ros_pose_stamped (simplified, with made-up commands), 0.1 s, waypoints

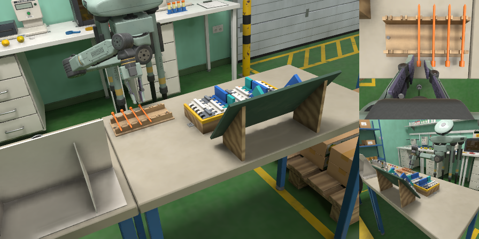R 643 -143 907, 34 0 -94, 0 -100 0, 24. Base. Camera 1792 -378 1462, -81 29 -51, 39 91 -10
pose: {position: {x: 0.6434, y: -0.1432, z: 0.9068}, orientation: {x: -0.985, y: -0.001, z: -0.174, w: 0.000}}
gripper: {position: 0.0237}
base: {forward: 0.0000, left: 0.0000, turn_left: 0.000}

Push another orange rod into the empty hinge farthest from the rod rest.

pose: {position: {x: 0.6434, y: -0.1432, z: 0.8968}, orientation: {x: -0.985, y: -0.003, z: -0.175, w: 0.002}}
base: {forward: -0.0005, left: -0.0001, turn_left: 0.000}
